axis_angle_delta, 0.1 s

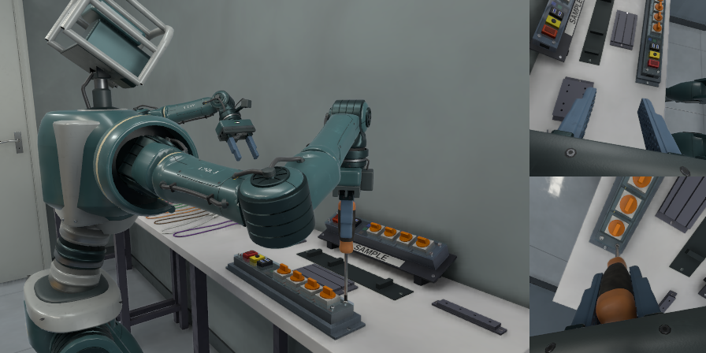R 356 -408 1045, 1 1 -100, 76 65 1, 29. L 457 105 1122, 0 -66 -75, -100 1 0, 50. Base. Camera -197 -939 1288, 56 81 -18, 82 -57 -1

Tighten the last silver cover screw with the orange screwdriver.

right position: 0.1 -0.1 -0.3; rotation: 0.00 0.00 -1.00 29.5; gripper: 0.0
left position: 0.0 0.0 0.0
base: 0.0 0.0 0.0
